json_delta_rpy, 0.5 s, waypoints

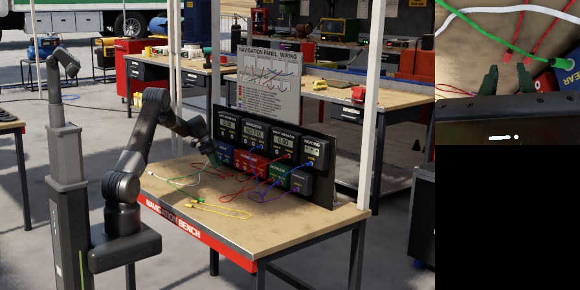R 671 190 63, 20 -47 -86, 92 38 0, 31. Base. Camera -794 -1802 878, 57 77 -28, 81 -59 0

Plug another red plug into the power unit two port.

{"arm": {"position": {"x": 11.3, "y": -20.9, "z": -46.0}, "rotation": {"roll": 0.9, "pitch": 0.3, "yaw": -9.4}, "grip": 0.25}, "base": {"forward": 0.2, "left": 0.0, "turn_left": 0.0}}
